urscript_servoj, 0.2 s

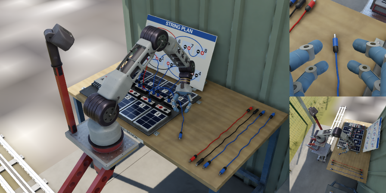R joints -1 54 89 -21 79 -108, 694 -84 136, -61 -36 -71, -51 86 0, 43, tips 18 -29 147, 18 30 147, -18 23 146, -18 -23 146. Torso joints 513. Camera -415 -1007 1267, 55 60 -58, 71 -70 -6
servoj([-0.0114, 0.9422, 1.5557, -0.3699, 1.3733, -1.8824])
rq_move(167)
set_thumb([0.018, -0.029, 0.147])
set_index([0.018, 0.030, 0.147])
set_middle([-0.018, 0.023, 0.146])
set_ring([-0.018, -0.023, 0.146])
set_torso([0.513])

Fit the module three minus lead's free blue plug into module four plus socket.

servoj([-0.0206, 1.0884, 1.4648, -0.4241, 1.4245, -1.8575])
rq_move(168)
